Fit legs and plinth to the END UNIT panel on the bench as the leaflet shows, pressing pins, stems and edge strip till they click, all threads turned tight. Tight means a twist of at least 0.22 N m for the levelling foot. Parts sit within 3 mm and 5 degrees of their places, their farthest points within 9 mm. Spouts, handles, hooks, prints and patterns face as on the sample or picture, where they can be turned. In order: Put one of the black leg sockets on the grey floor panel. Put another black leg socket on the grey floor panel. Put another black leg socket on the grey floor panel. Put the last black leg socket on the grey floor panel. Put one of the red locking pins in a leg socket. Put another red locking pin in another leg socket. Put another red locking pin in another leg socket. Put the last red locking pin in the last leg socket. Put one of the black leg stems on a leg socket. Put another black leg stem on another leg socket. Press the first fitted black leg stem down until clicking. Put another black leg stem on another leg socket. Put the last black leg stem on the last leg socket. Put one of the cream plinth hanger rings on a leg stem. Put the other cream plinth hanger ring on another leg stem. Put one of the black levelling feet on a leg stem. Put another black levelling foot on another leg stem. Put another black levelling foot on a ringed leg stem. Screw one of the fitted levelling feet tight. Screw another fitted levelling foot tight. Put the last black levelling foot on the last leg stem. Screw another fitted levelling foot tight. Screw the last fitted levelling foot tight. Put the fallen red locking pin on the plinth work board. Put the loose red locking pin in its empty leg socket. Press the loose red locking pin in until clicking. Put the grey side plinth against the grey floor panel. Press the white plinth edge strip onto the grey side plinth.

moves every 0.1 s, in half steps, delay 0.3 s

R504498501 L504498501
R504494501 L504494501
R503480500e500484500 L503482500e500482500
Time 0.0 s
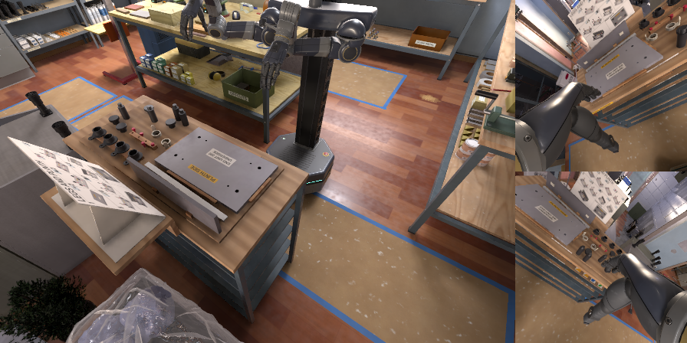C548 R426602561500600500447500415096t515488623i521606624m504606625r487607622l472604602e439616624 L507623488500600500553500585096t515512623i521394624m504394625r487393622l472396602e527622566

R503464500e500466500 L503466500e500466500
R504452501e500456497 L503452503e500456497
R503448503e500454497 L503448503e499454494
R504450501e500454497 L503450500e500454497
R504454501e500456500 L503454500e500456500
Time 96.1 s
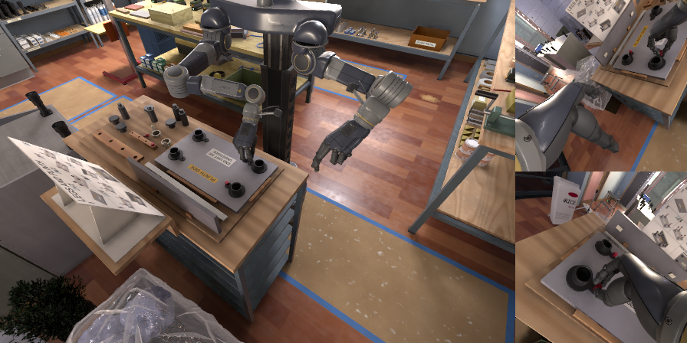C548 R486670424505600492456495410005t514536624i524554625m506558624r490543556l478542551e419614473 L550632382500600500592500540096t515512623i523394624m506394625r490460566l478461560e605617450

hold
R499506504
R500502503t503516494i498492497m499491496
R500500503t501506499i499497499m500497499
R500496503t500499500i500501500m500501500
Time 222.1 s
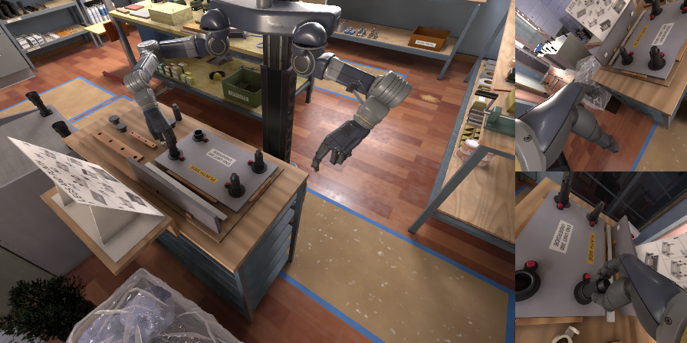C548 R407658438500600501556500417023t515526624i523564625m506565625r490543555l478542551e376611534 L550632382500600500592500540096t515512623i523394624m506394625r490460566l478461560e605617450

R499504504t502534486m499483492
Rt503538483i498481493m499481491
Rt504542480i497479492m499479490
R499504502t504543479i496478491m500478490
R499508502
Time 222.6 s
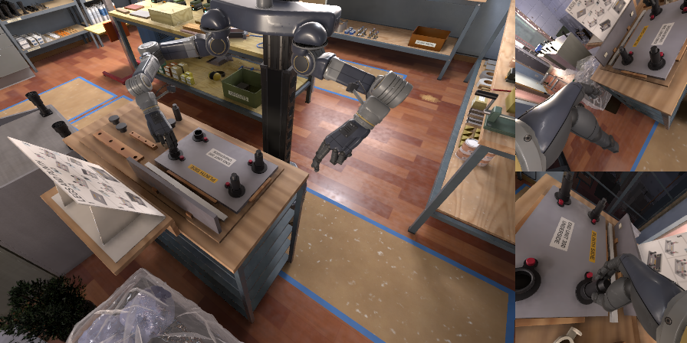C548 R407661438500600500556500417022t515527624i524563625m505565625r490543555l478542551e376613534 L550632382500600500592500540096t515512623i523394624m506394625r490460566l478461560e605617450

R497514500
R497520500
R496526502
R494532501t506544478m498478489
R494538501
hold
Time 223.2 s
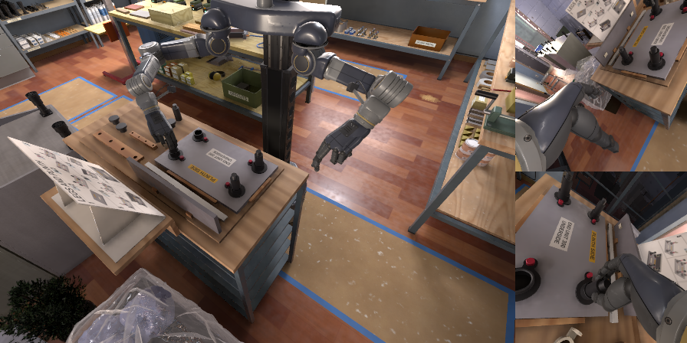C548 R407661438500600500556500417023t515526624i523563625m507565625r490543555l478542551e376614534 L551632383500600500592500540096t515512623i523394624m506394625r490460566l478461560e605617450

hold
R494526501
R496516502
R496506502
R496500502e499492502
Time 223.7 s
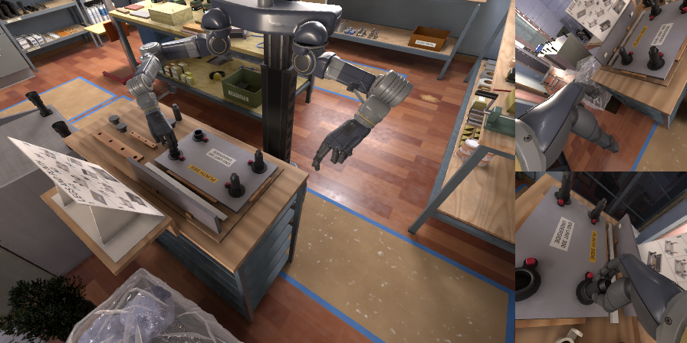C548 R407661438500600499556499417022t514526624i522563625m503563624r490543555l478542551e377615534 L551632383500600500592500540096t515512623i523394624m506394625r490460566l478461560e605617450

R497496503
R497494503
hold
hold
R499498502t504534487i499483494m502483493
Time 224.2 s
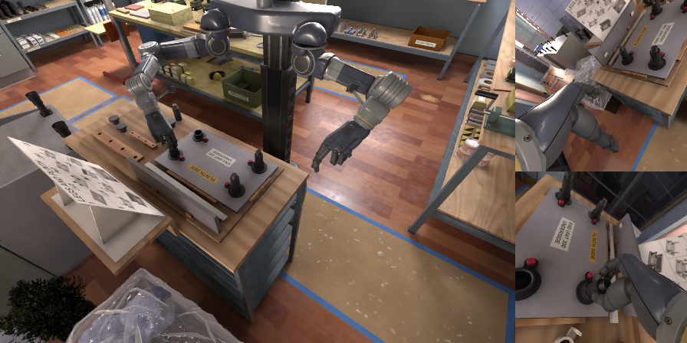C548 R407661438500600501556501417022t514527624i522563625m503564625r490543555l478542551e376613534 L550632382500600500592500540096t515512623i523394624m506394625r490460566l478461560e605617450

R499502502t501512497i500494498m501494498
Rt500499500i500501500m499500500
Rt500498500i499502500m499502500
Rt500497500i499503500m499503500
R499500504t500497500i499504500m499504500
R500488503t500492500i500510500m501510500r500498504l500498503
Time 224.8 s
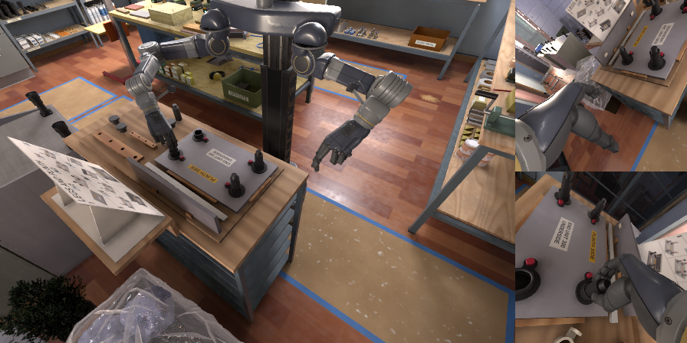C548 R407661438500600500556500417025t514525624i523564625m504565625r490543555l478542551e376613534 L550632382500600500592500540096t515512623i523394624m506394625r490460566l478461560e605617450

R500472503t500497500i501508500m502505500r500499503l501497505
R499454510498496499500t501496500i501507500m503505500r500498507l501497505
R497440519498494499500i501502500r500499504l501499504e498474506
R496446530500490500500m501502500l500500504e497474516
R492460540500486500500r500500502
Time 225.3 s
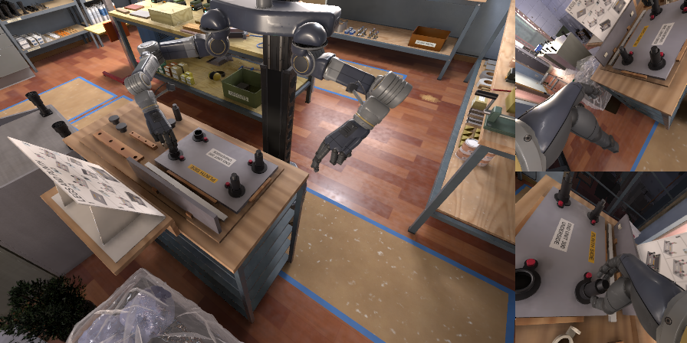C548 R407658438500600501556500417041t514518624i523574625m504574625r490542558l478540553e376612534 L550632382500600500592500540096t515512623i523394624m506394625r490460566l478461560e605617450

R491474542500484500500r500500502
R492486540500486500500r500500502l501500501
R494496542500488500500r500500502
R493500543500490500500
R493502543501486498500
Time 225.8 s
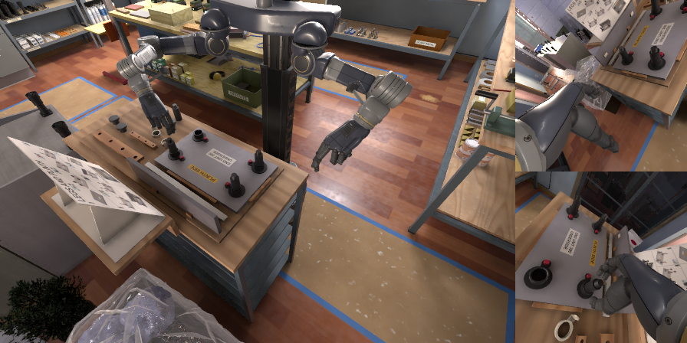C548 R405646446500600500564500424044t515517624i524576625m506576625r490541564l478539559e376608540 L550632382500600500592500540096t515512623i523394624m506394625r490460566l478461560e605617450

R493506546501480498500r500500501e502506525
R489510563500472500500
R483510582500466500500
R483512592500464500500
R482514597502464501500e513514553
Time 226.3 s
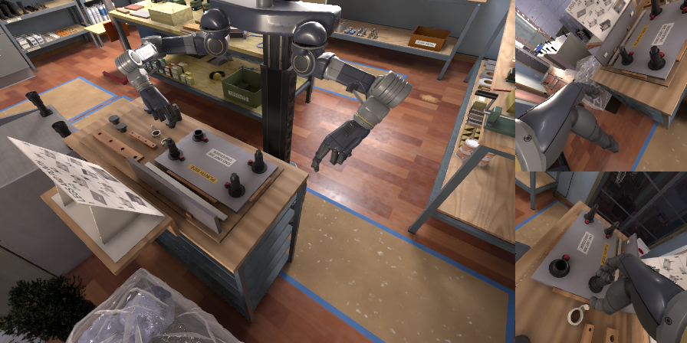C548 R403646458501600500574500433045t515517624i524576625m506576625r490540566l479539559e376610548 L550632382500600500592500540096t515512623i523394624m506394625r490460566l478461560e605617450

R482514597502464501500e515506554
R483514595500464500500e517508551
R484512591500466500500e518510544
R484512585503468500500e517492545
R488510568503474500500e512474536
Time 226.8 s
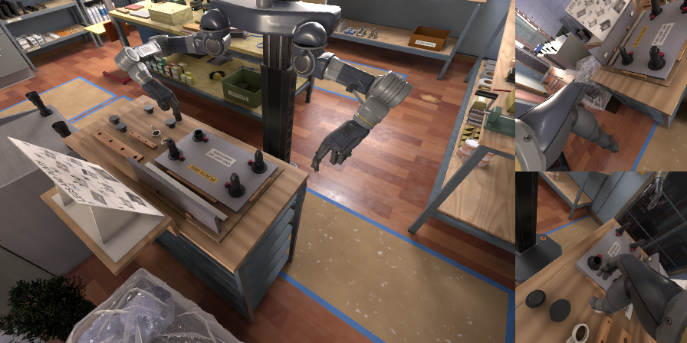C548 R398650482500600500592500461045t515517624i524576625m506576625r490540566l479539559e380615563 L550632382500600500592500540096t515512623i523394624m506394625r490460566l478461560e605617450

R493506546502482501500e510478529
R497502529500490500500e506482515
R496502517500494500500e502482507
R497502510e500480503
R499500507e500482503
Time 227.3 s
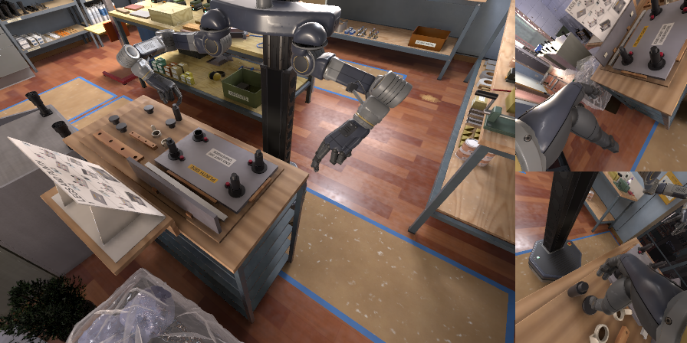C548 R395653502500600500599500487045t515517624i524576625m506576625r490540566l479539559e384613574 L550632382500600500592500540096t515512623i523394624m506394625r490460566l478461560e605617450

hold
hold
hold
hold
hold
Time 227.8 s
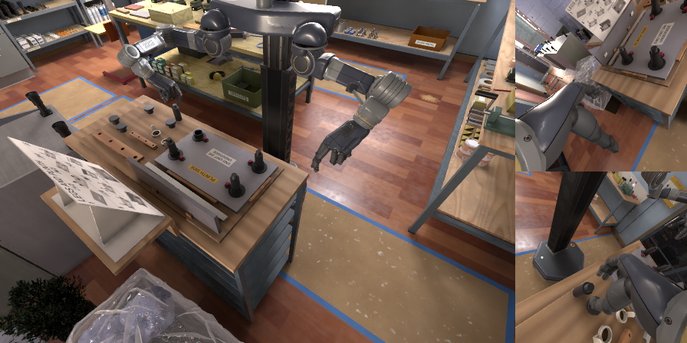C548 R394653504500600500599500489045t515517624i524576625m506576625r490540566l479539559e385609577 L550632382500600500592500540096t515512623i523394624m506394625r490460566l478461560e605618450

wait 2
R502512507
R501524511500498500500
R501530511
R501532508
R502532504e503510503
R502532501t500504500i500496500m501496500
